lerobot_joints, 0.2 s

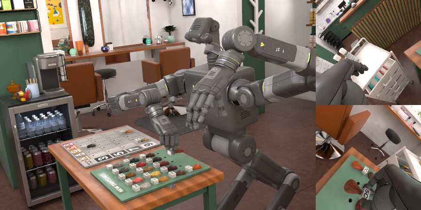R joints 83 21 -75 117 82 -68 3, 337 79 917, 0 0 -100, 0 100 0, 9, tips 15 29 124, 15 62 126, 7 44 67, -10 40 60, -21 40 54. L joints 3 112 30 98 105 -76 19, 440 434 1148, 0 0 -100, -100 0 0, 96, tips 15 12 123, 21 -106 124, 4 -106 125, -13 -107 122, -28 -104 102. Torso joints 226. Base. Camera 1007 1127 1430, -50 -83 -26, -84 53 -8
{"right_j1.pos": 83.2, "right_j2.pos": 21.0, "right_j3.pos": -74.5, "right_j4.pos": 116.6, "right_j5.pos": 81.5, "right_j6.pos": -67.6, "right_j7.pos": 3.3, "right_grip.pos": 10, "right_thumb_x.pos": 14.9, "right_thumb_y.pos": 28.8, "right_thumb_z.pos": 124.3, "right_index_x.pos": 15.3, "right_index_y.pos": 62.2, "right_index_z.pos": 125.6, "right_middle_x.pos": 6.7, "right_middle_y.pos": 43.9, "right_middle_z.pos": 66.8, "right_ring_x.pos": -9.9, "right_ring_y.pos": 40.0, "right_ring_z.pos": 59.6, "right_little_x.pos": -21.3, "right_little_y.pos": 40.4, "right_little_z.pos": 53.8, "left_j1.pos": 2.5, "left_j2.pos": 111.6, "left_j3.pos": 30.0, "left_j4.pos": 98.3, "left_j5.pos": 104.7, "left_j6.pos": -75.7, "left_j7.pos": 19.2, "left_grip.pos": 100, "left_thumb_x.pos": 15.0, "left_thumb_y.pos": 12.0, "left_thumb_z.pos": 123.1, "left_index_x.pos": 21.1, "left_index_y.pos": -105.6, "left_index_z.pos": 124.2, "left_middle_x.pos": 4.0, "left_middle_y.pos": -106.2, "left_middle_z.pos": 125.3, "left_ring_x.pos": -12.6, "left_ring_y.pos": -106.9, "left_ring_z.pos": 121.5, "left_little_x.pos": -28.2, "left_little_y.pos": -104.4, "left_little_z.pos": 102.2, "t1.pos": 225.5, "forward.pos": 0.0, "left.pos": 0.0, "turn_left.pos": 0.0}

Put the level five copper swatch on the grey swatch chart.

{"right_j1.pos": 81.5, "right_j2.pos": 32.2, "right_j3.pos": -71.1, "right_j4.pos": 118.9, "right_j5.pos": 88.1, "right_j6.pos": -68.4, "right_j7.pos": -6.2, "right_grip.pos": 0, "right_thumb_x.pos": 16.3, "right_thumb_y.pos": 46.5, "right_thumb_z.pos": 119.3, "right_index_x.pos": 18.3, "right_index_y.pos": 44.2, "right_index_z.pos": 119.5, "right_middle_x.pos": 6.7, "right_middle_y.pos": 43.9, "right_middle_z.pos": 64.6, "right_ring_x.pos": -9.9, "right_ring_y.pos": 41.1, "right_ring_z.pos": 57.1, "right_little_x.pos": -21.0, "right_little_y.pos": 40.6, "right_little_z.pos": 52.3, "left_j1.pos": 2.5, "left_j2.pos": 111.6, "left_j3.pos": 30.0, "left_j4.pos": 98.3, "left_j5.pos": 104.7, "left_j6.pos": -75.7, "left_j7.pos": 19.1, "left_grip.pos": 100, "left_thumb_x.pos": 15.0, "left_thumb_y.pos": 12.0, "left_thumb_z.pos": 123.1, "left_index_x.pos": 21.1, "left_index_y.pos": -105.6, "left_index_z.pos": 124.2, "left_middle_x.pos": 4.0, "left_middle_y.pos": -106.2, "left_middle_z.pos": 125.3, "left_ring_x.pos": -12.6, "left_ring_y.pos": -106.9, "left_ring_z.pos": 121.5, "left_little_x.pos": -28.2, "left_little_y.pos": -104.3, "left_little_z.pos": 102.2, "t1.pos": 225.5, "forward.pos": 0.0, "left.pos": 0.0, "turn_left.pos": 0.0}
